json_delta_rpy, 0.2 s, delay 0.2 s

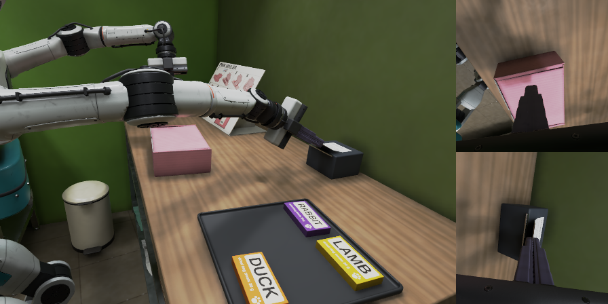R 842 -349 101, 86 -20 -46, 45 -10 89, 0. L 574 63 141, -8 -37 -93, 93 -37 7, 0. Base. Camera 168 -803 358, 56 74 -37, 81 -59 5

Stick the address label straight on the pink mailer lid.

{"right": {"position": {"x": 2.3, "y": -0.1, "z": 30.8}}, "left": {"position": {"x": 2.2, "y": -37.9, "z": 16.4}, "rotation": {"roll": -3.1, "pitch": -6.4, "yaw": -3.4}}}
